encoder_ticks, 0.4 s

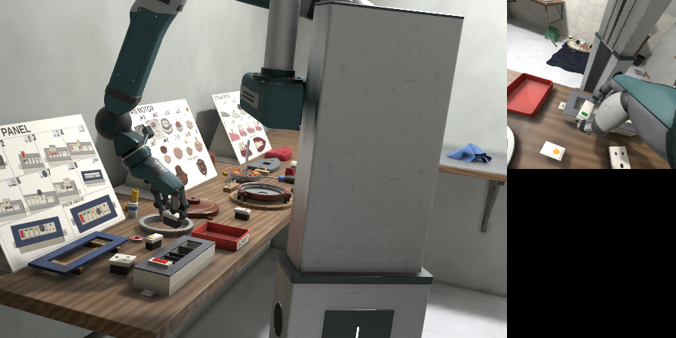R joints -74 68 94 55 -143, 182 320 109, 32 -20 -93, -70 -71 -8, 25, tips 15 20 124, 15 74 125, 7 45 63. Torso joints 860. Base. Camera -1058 425 504, 95 -21 -22, -20 -98 10
1201,2826,3122,2676,419,25,15,20,124,15,74,125,7,45,63,860,0,0,2048

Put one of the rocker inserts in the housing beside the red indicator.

1165,2836,3103,2714,342,10,17,35,121,17,61,123,7,45,63,860,0,0,2048
